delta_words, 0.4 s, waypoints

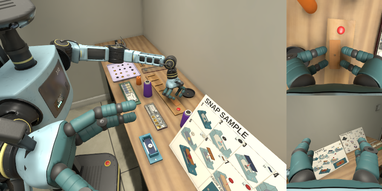R -33 212 121, 100 7 3, 2 22 -97, 112, tips 19 -66 131, 19 66 131, -19 66 131, -19 -66 131. L 161 670 720, 16 93 -32, -90 0 -44, 28, tips 19 22 109, 19 -22 109, -19 -22 109, -19 22 109. Base. Camera 703, -3 66 75, 100 4 0

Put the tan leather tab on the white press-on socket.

R tipaway 0 L left 2 down 23t500500500i500500500m500500500r500500500 B500500500
